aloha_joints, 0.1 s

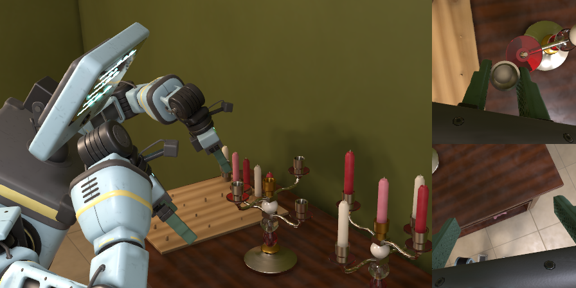R joints 124 45 -43 135 -87 111 -114, 401 -179 354, 54 20 -82, 34 -94 0, 110. L joints 139 71 -90 125 -99 90 63, 488 345 237, 43 9 -90, 18 -98 -1, 30. Torso joints 346. Base. Camera 493 -1256 928, -2 93 -37, 100 0 -4
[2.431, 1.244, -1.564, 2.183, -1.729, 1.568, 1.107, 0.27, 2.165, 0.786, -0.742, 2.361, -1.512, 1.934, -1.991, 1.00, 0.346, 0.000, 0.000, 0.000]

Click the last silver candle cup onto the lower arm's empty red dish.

[2.435, 1.202, -1.594, 2.177, -1.742, 1.549, 1.146, 0.17, 2.166, 0.785, -0.741, 2.361, -1.511, 1.934, -1.990, 1.00, 0.346, 0.000, 0.000, 0.000]
